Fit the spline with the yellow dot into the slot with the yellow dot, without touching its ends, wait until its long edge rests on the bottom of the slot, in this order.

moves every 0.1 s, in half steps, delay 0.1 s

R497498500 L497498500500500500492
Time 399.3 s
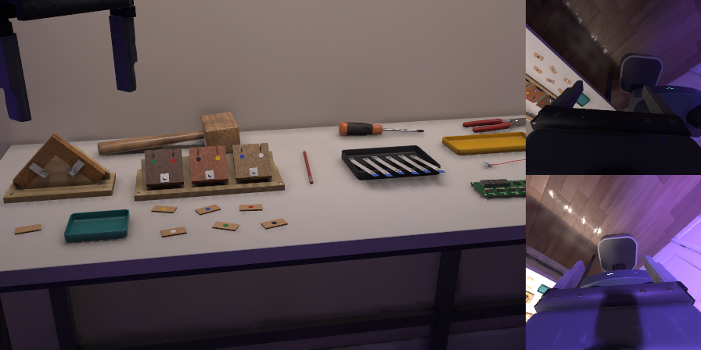C524 R427533299500600500441500419110e351461289 L455536378500600500441500419110e387464413

L498502516500498500500
L499508542500494500480
R497500500 L501514571500492500500
L502522589500490500468
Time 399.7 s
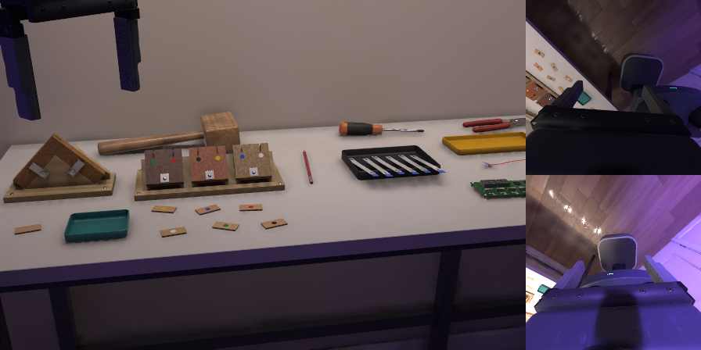C524 R427533298500600500441500419110e351461289 L456538386500600500444500417099e384465414

L502528598500488500500
L502534600501488499481
L503536596501488499500
L503540596501488499489
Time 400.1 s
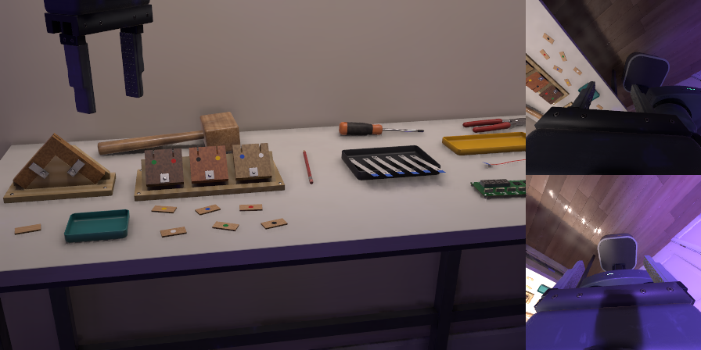C524 R427533299500600500441500419110e351461289 L457546408500600499452499412066e382464412

L502544595501490499500
L503548593501490499488
L505550592501488499500
L504552588500488500494
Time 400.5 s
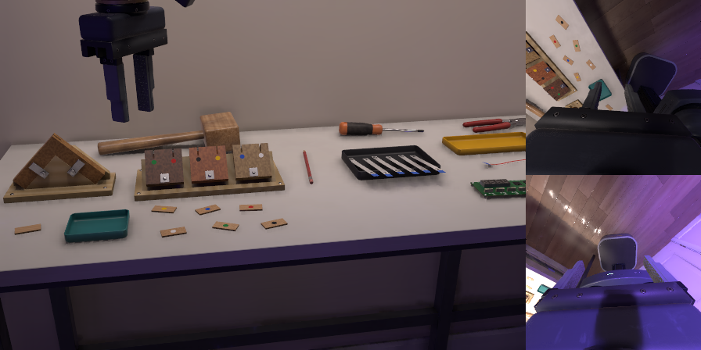C524 R427533299500600500441500419110e351461289 L458557428500600499459499409043e391462408

L504556588500488500500
L504558585501488499500
L504562582501488499500
L502566581503486500500
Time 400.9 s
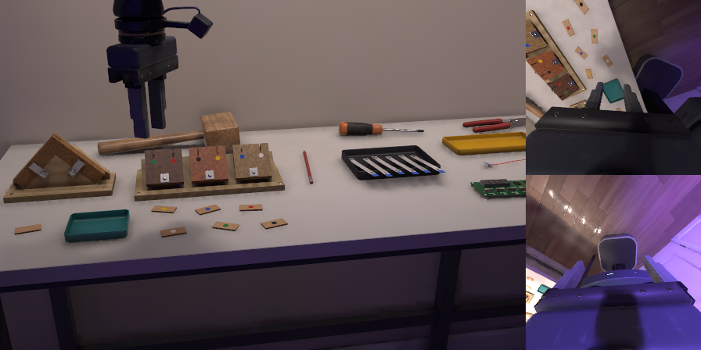C524 R427533299500600500441500419110e351461289 L458570448500600499468499405037e415465402

L504570576503484500500
L503576569501484499500
L500570555500486497500
L499556537500488497500
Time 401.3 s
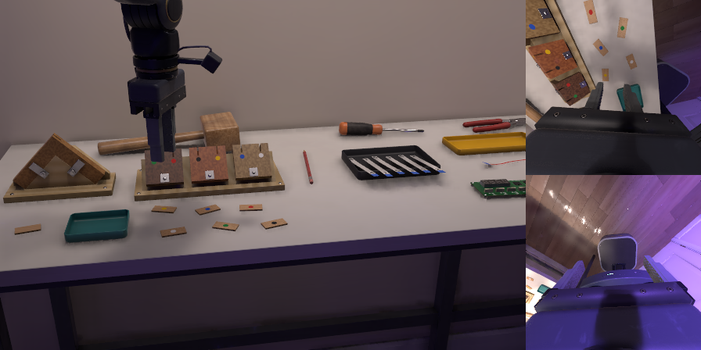C524 R427533299500600500441500419110e351461289 L459587464500600500480500402037e437477407

L500538520501492499500
L501520507
L501506501
hold
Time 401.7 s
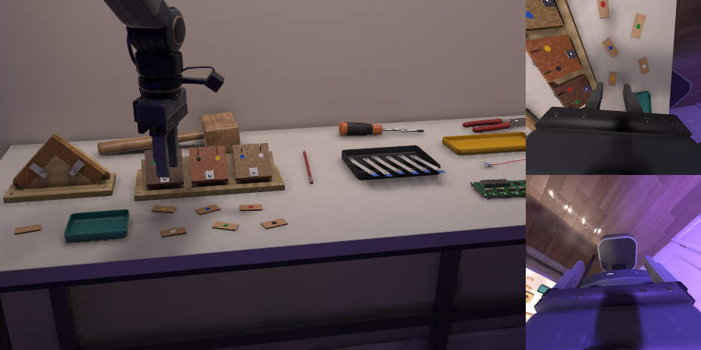C524 R427533298500600500441500419110e351461289 L459592466500600500482500402037e441481410

hold
hold
L497498500
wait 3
L497498500500498500500
L496504498500498500496
L492520500
L487538501
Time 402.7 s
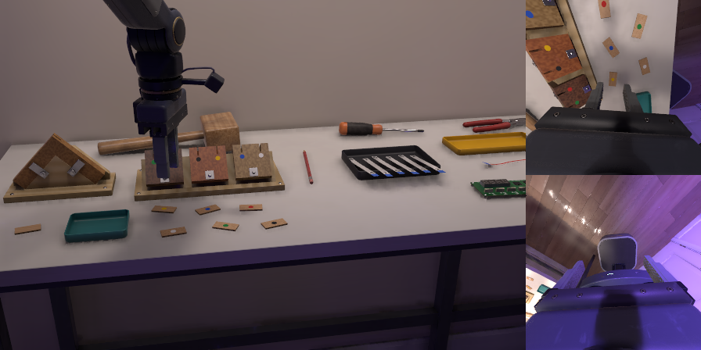C524 R427533298500600500441500419110e351461289 L459593466500600500483500401037e441482410

L483554502
L482560501
L487548501
L493534501
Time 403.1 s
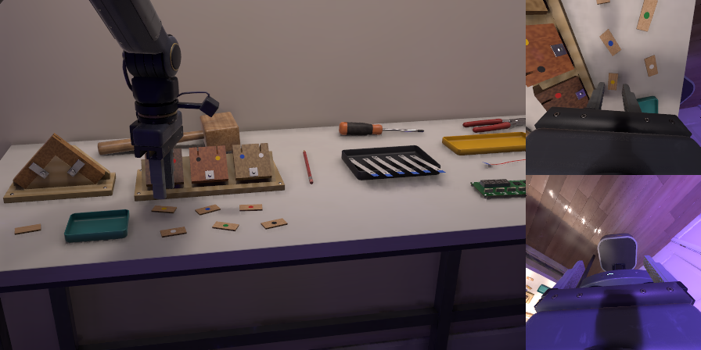C524 R427533299500600500441500419110e351461289 L456605466500600500483500401033e445489415

L496524501
L499518499
L497512500
hold
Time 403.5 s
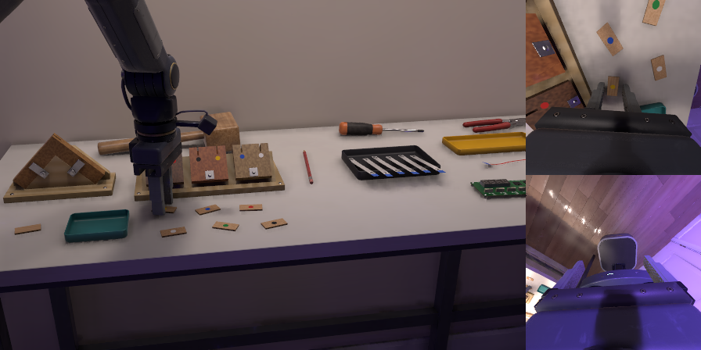C524 R427533298500600500441500419110e351461289 L456610467500600500483500401033e446491417

L499502499
hold
L499502499500502500500
hold
hold
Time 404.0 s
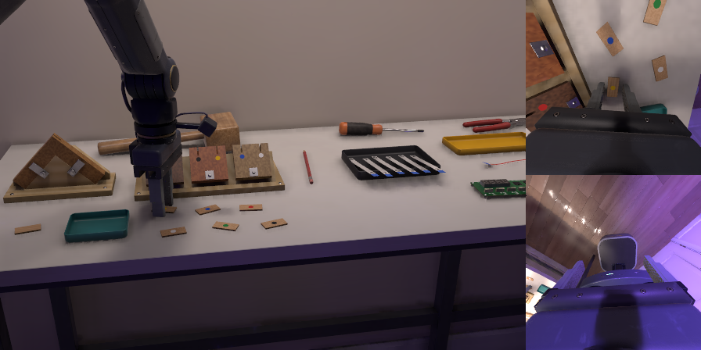C524 R427533298500600500441500419110e351461289 L456610467500600500482500402033e446491417

L499502499500500500468
hold
hold
hold
L497502500
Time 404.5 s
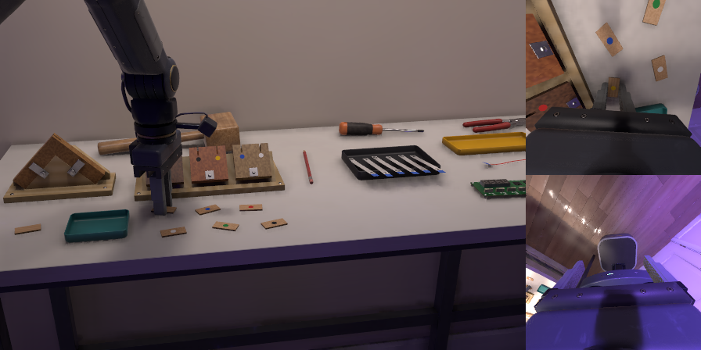C524 R427533298500600500441500419110e351461289 L456610466500600500482500402019e446491417

hold
L497498497
L499484490500498500500
L503466475500494500500
L510458449500486500500
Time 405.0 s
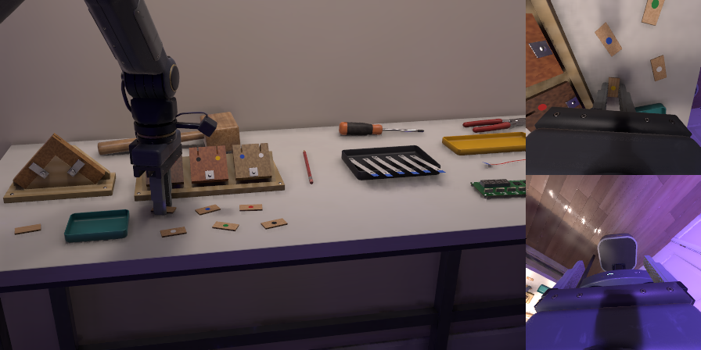C524 R427533299500600500441500419110e351461289 L456607464500600500484500401019e445488414

L515464423500480500500
L516478413500478500500
L516492410500480500500e498476446
L518504408499478501500e507488446
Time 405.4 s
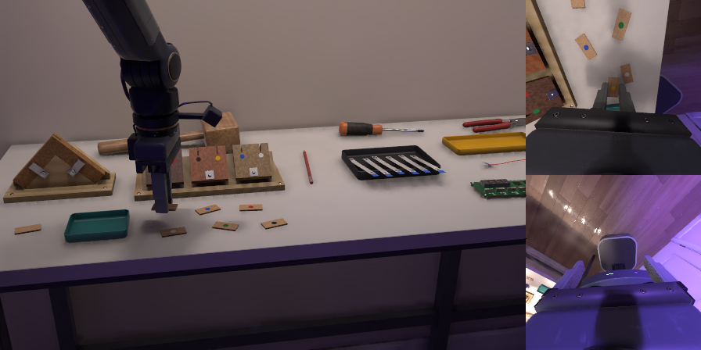C524 R427533298500600500441500419110e351461289 L460602446500600500500500400019e443480402

L518514417499478501500e510496455
L511522437499480499500e515506469
L504524460499486499500e517510483
L502518482500492500500e513510496
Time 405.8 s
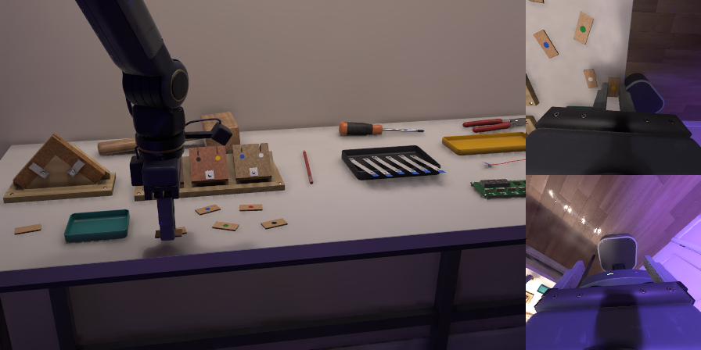C524 R427533298500600500441500419110e351461289 L463606433500600500514500401019e446481395

L500510494e507506502
Le503502503
hold
hold
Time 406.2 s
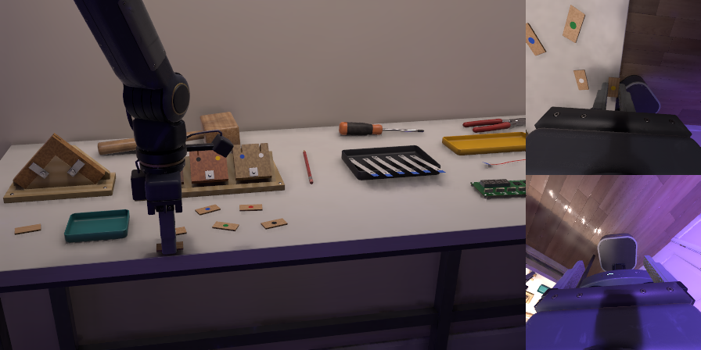C524 R427533298500600500441500419110e351461289 L464608431500600500516500401019e447482395

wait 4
L497496500
hold
L496498498
hold
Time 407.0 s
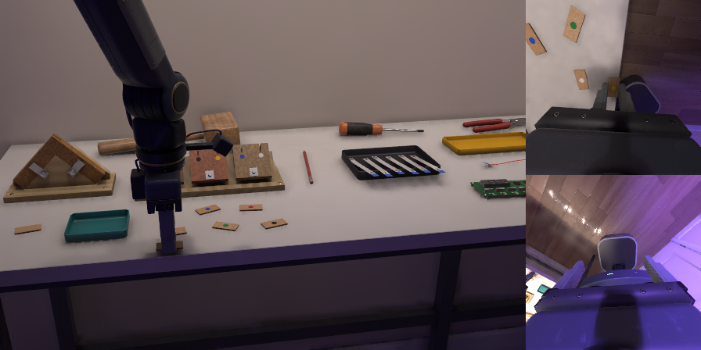C524 R427533299500600500441500419110e351461289 L464608431500600500516500401019e447481395

L497498500
hold
L497500497
L497506491
L499508490
L499508493
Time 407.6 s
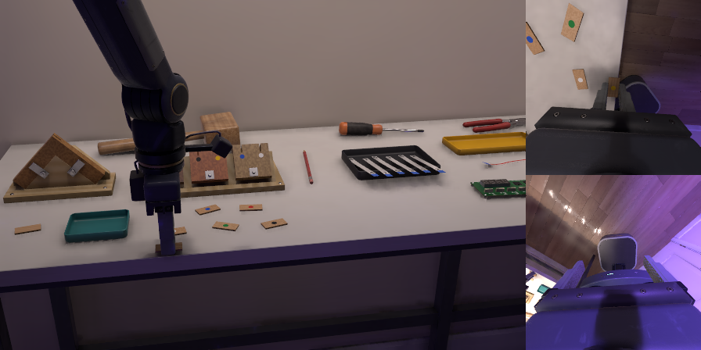C524 R427533299500600500441500419110e351461289 L464609430500600500516500401019e447482395

L499506496
L497502497499500499511
hold
L497498500
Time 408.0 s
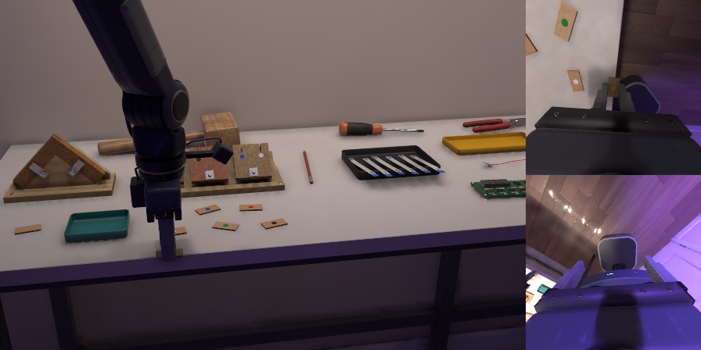C524 R427533299500600500441500419110e351461289 L464610429500600500516499401019e447482396

hold
hold
hold
hold
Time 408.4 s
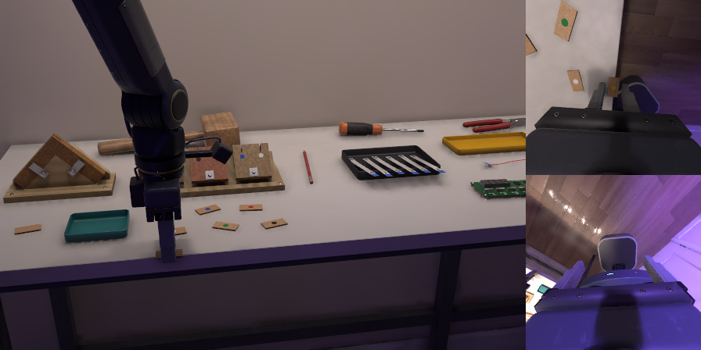C524 R427533299500600500441500419110e351461289 L464610429500600499516499401030e447482396

Le496498507
Le485494522
Le478490535
Le476490539
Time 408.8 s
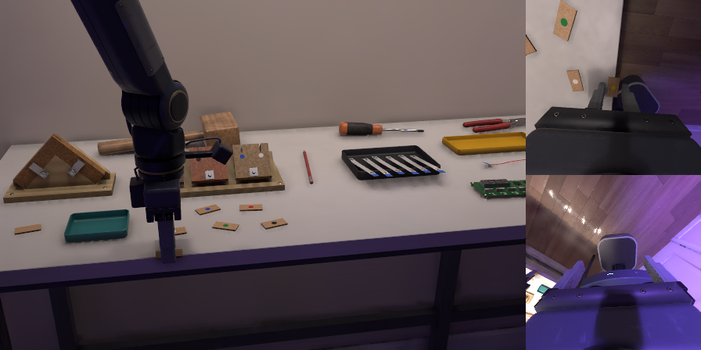C524 R427533299500600500441500419110e351461289 L464610429500600499516499401030e445481400

Le477492536
Le479496533
Le479496533
Le479498533
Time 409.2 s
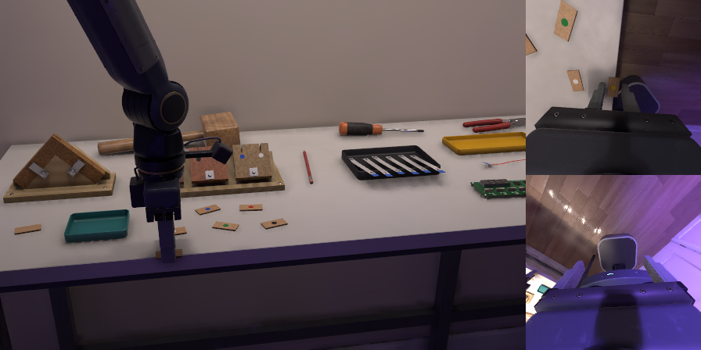C524 R427533298500600500441500419110e351461289 L464610429500600499516499401030e440480408

L497498500506500500500e487498518
L497496497517500503500e505496482
L499496496527500505500
L499496496532500505500
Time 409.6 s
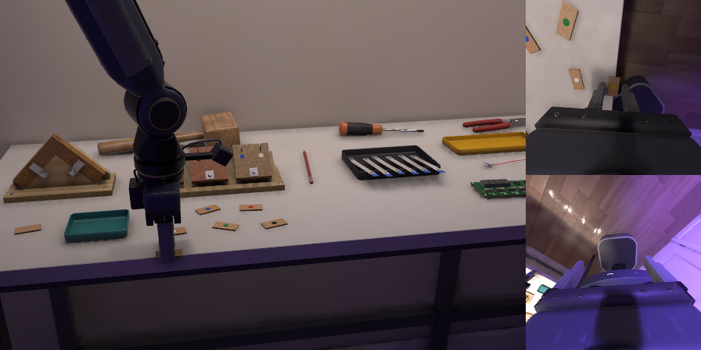C524 R427533299500600500441500419110e351461289 L464610429498599511515511402030e440479405

L499496496535500505500
L499494499538500505500
L499494499538500505500
L500496497537500504500
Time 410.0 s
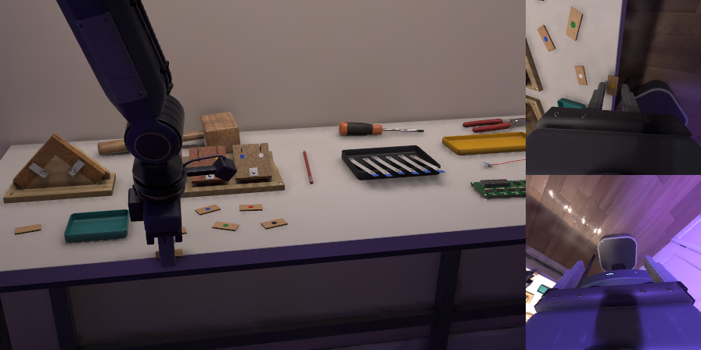C524 R427533298500600500441500419110e351461289 L464609428493591540514541410030e450483379

L497496497538500505500
L499496499538500505500
L499496499537500504500
L499496499537500504500
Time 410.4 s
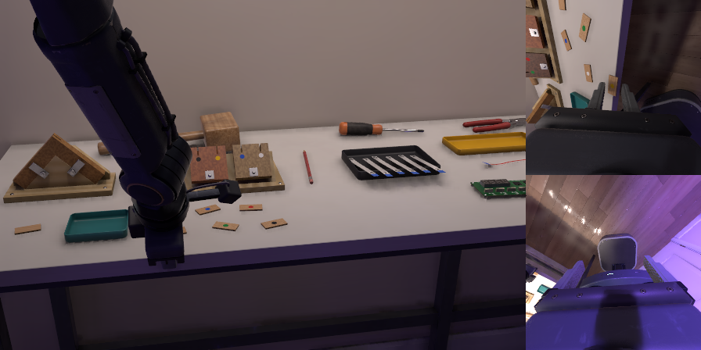C524 R427533298500600500441500419110e351461289 L464608428490576564512565425030e455498350

L497496500538500505500
L497498500537500507500
L499498499532500505500
L499498499527500505500
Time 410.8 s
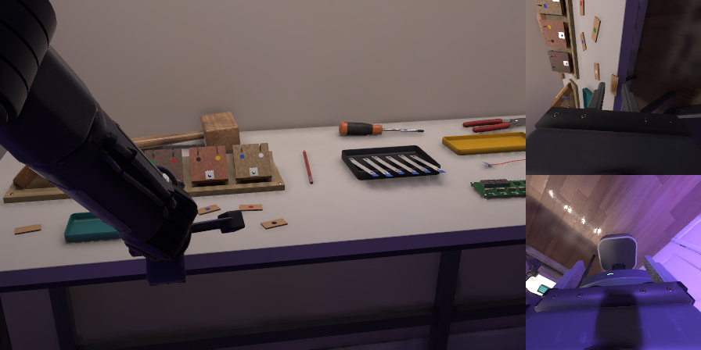C524 R427533298500600500441500419110e351461289 L464608428488559580509581442030e452518330

L496498498520500503500
L497500500511500500500
hold
hold
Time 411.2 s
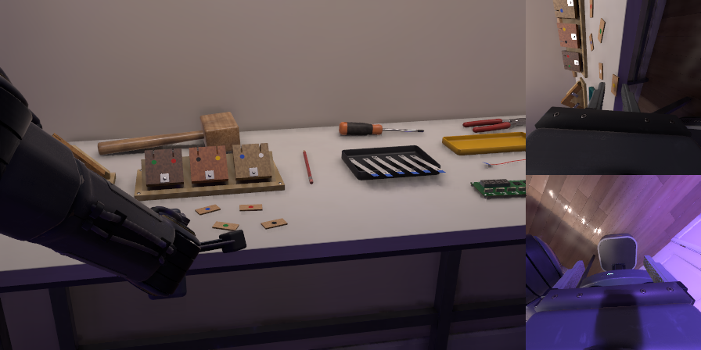C524 R427533298500600500441500419110e350461289 L464608428487550585508586450030e450525325

hold
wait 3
L497498506501500501500
L496498510
L497500508
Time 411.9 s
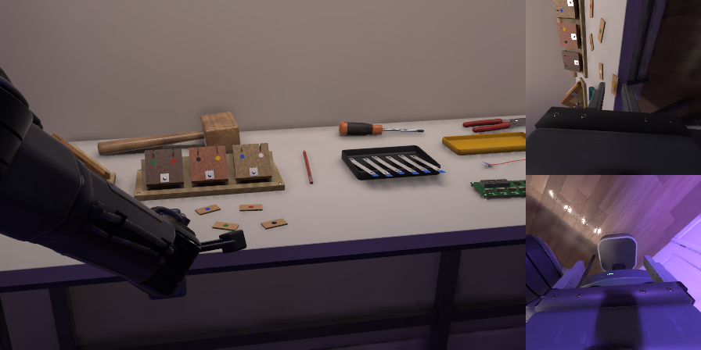C524 R427533298500600500441500419110e350461289 L464608429487550586508587451030e451526325

L497500506500500500470
hold
hold
hold
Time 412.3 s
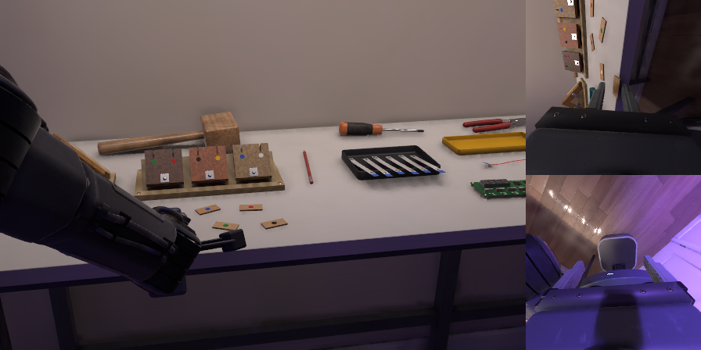C524 R427533298500600500441500419110e351461289 L464608430486550586507587451028e451526325

hold
hold
hold
hold
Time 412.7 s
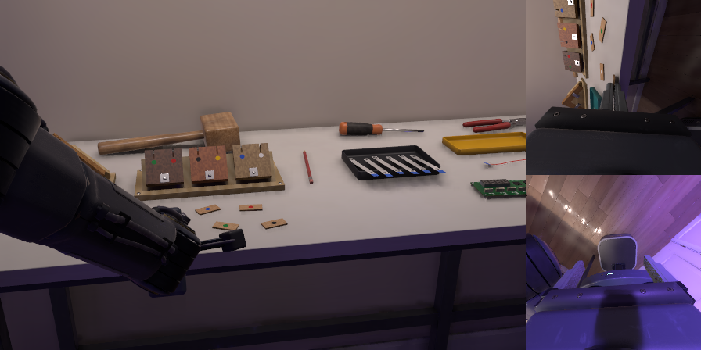C524 R427533298500600500441500419110e351461289 L464608430487550586507587451002e451526325

L499496501499498499500
L498482510496494496500
L497464523493486490500
L498450538488474481500
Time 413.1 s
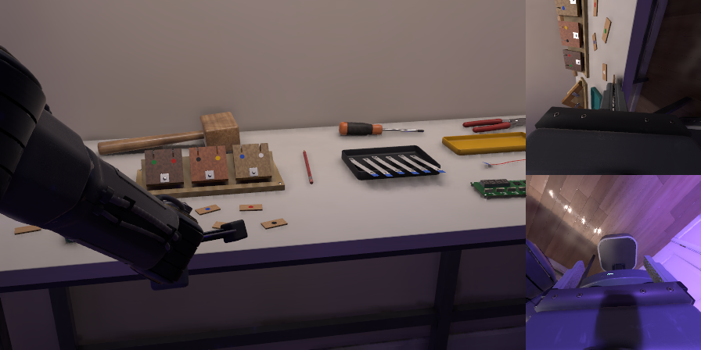C524 R427533298500600500441500419110e351461289 L464603433483554582516584448002e453520329

L502442551482462476500
L506440561479456473500
L510442568478456471500
L512450571478456471500
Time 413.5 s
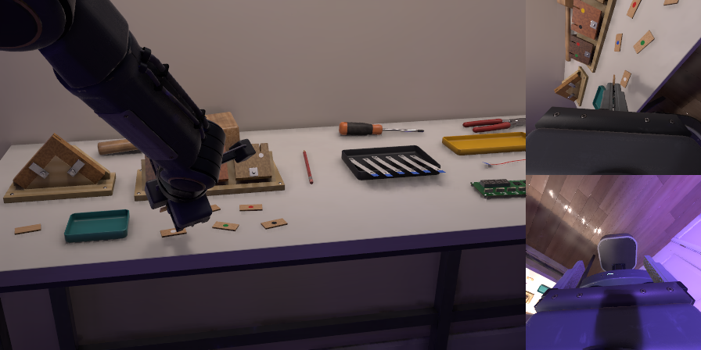C524 R427533299500600500441500419110e350461289 L465591446472571565550568447002e456498354

L515456574481456471500
L517460578481456471500
L518466577478458471500
L518470580478458471500
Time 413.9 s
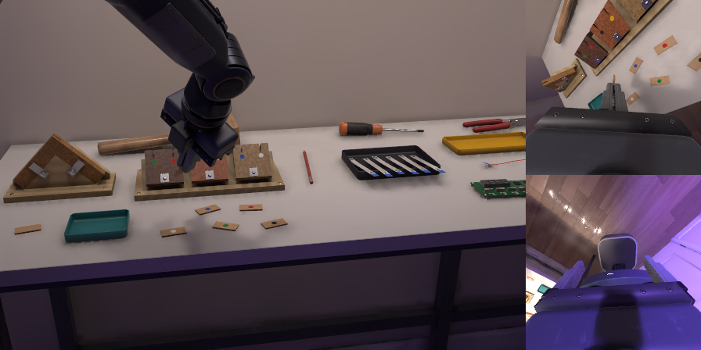C524 R427533299500600500441500419110e351461289 L469584461470584545576550457002e455488380

L519476578479458470500
L519482575479458470500
L518488574479456470500
L517496570481458471500
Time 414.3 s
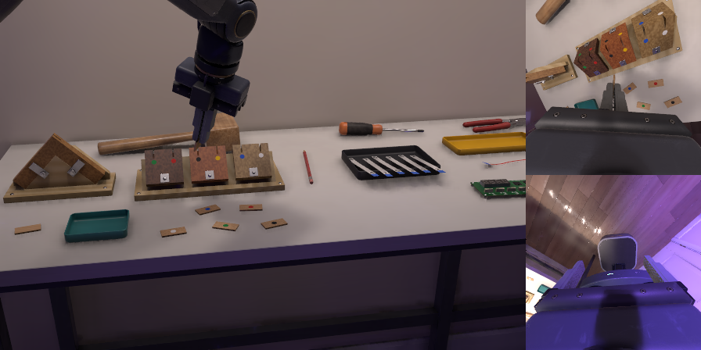C524 R427533299500600500441500419110e350461289 L473580478479595522595526480002e453491402

L515502565479458470500
L511508558478458471500
L507512551479458473500
L505518540488472481500
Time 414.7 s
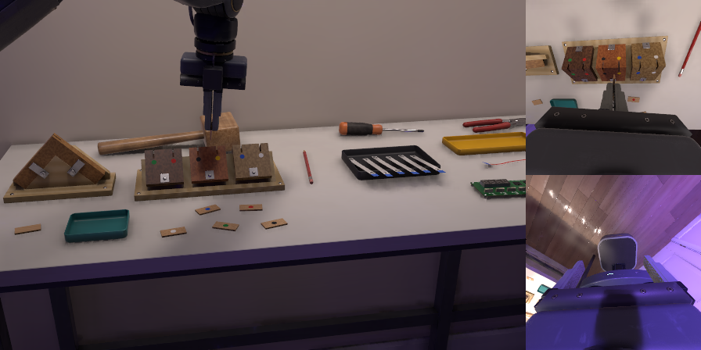C524 R427533299500600500441500419110e350461289 L477581492496600503599504510002e451500421

L501520530495488491500
L500518520499496496500
L498510510
hold
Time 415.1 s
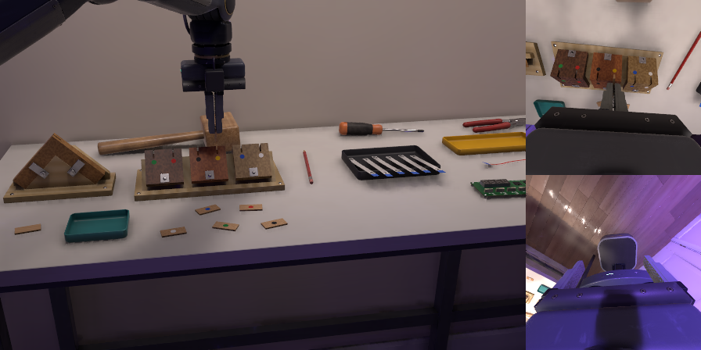C524 R427533299500600500441500419110e350461289 L477585497500600500599500515002e450504426

hold
hold
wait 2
L499508499
L501516499
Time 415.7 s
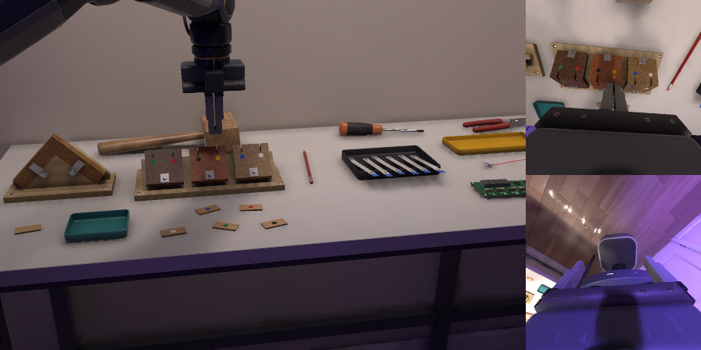C524 R427533299500600500441500419110e351461289 L477587497500600500599500515002e450505426

L501514499
L499508499
L497504497
hold
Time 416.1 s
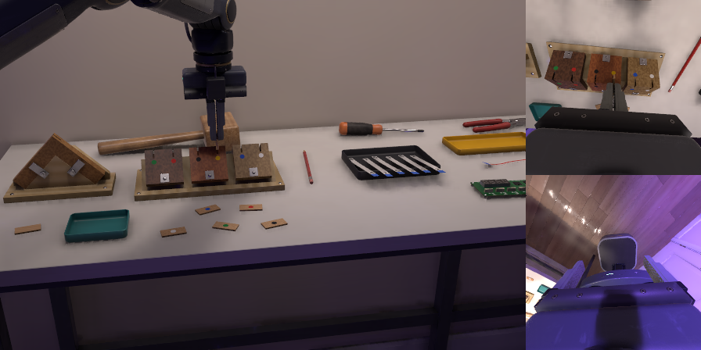C524 R427533298500600500441500419110e351461289 L478588497500600501599500515002e451506426

L499504499
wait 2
L496502498
hold
L494502497
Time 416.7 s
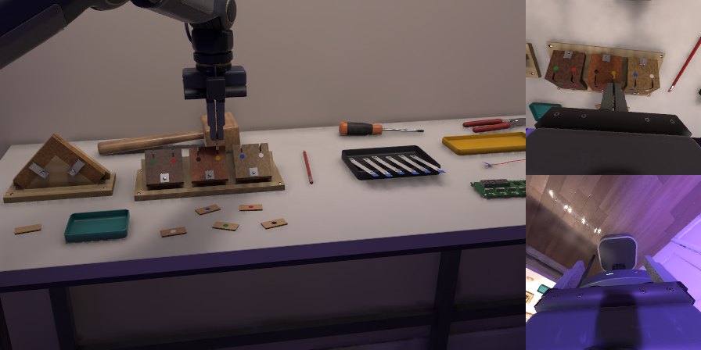C524 R427533299500600500441500419110e351461289 L478588497500600500599500515002e451506427

hold
L493502498499500501500
L493502498
L493504498
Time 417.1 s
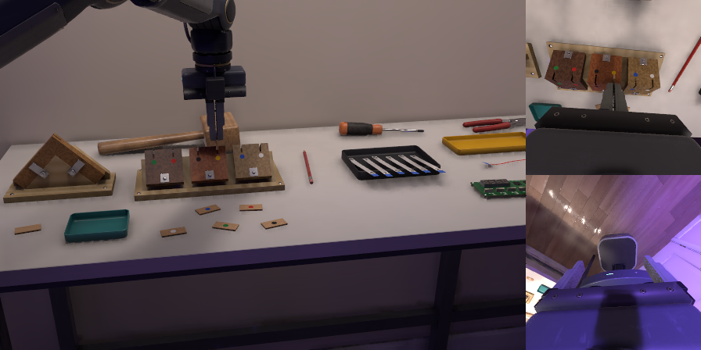C524 R427533298500600500441500419110e351461289 L477588496500600500599500515002e451506427

L496504498
L496506498
L497508500
hold
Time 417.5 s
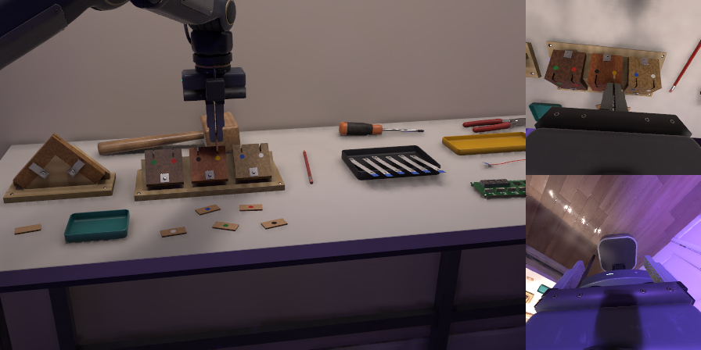C524 R427533299500600500441500419110e351461289 L477590496500600500599500515002e451506427

hold
hold
L497502497
L499508499
L497508500
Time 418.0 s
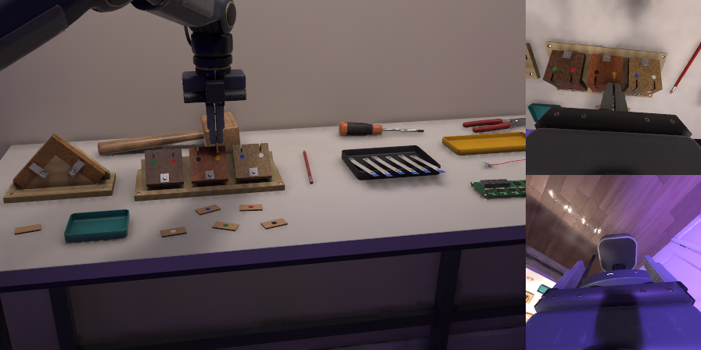C524 R427533298500600500441500419110e350461289 L477591496500600500599500515002e451507427

L497504500
hold
hold
L497500500500500500518
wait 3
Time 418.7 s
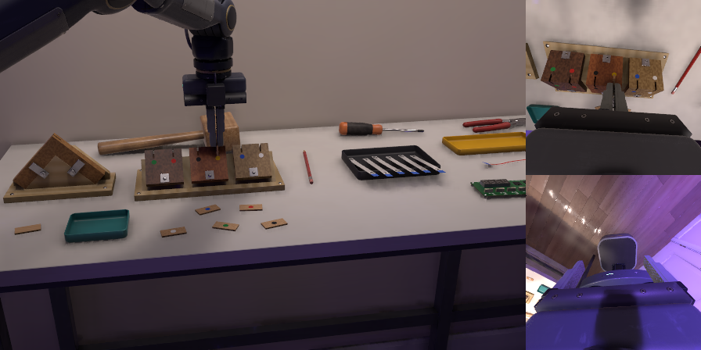C524 R427533298500600500441500419110e351461289 L477591496500600500599500515006e451507427

hold
hold
hold
hold
L499490499
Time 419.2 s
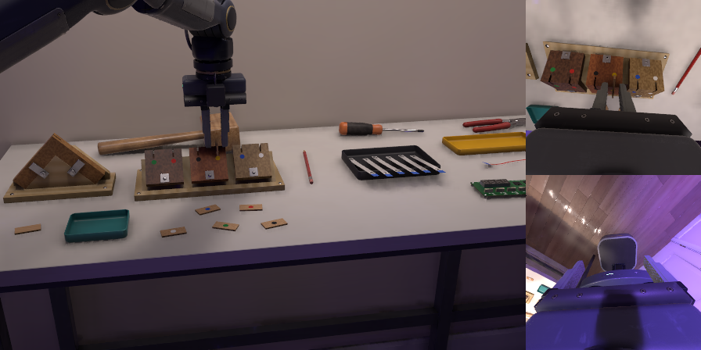C524 R427533299500600500441500419110e351461289 L477591496500600500599500515020e451507427

L499480499
L497460497
L497438494
L499422490
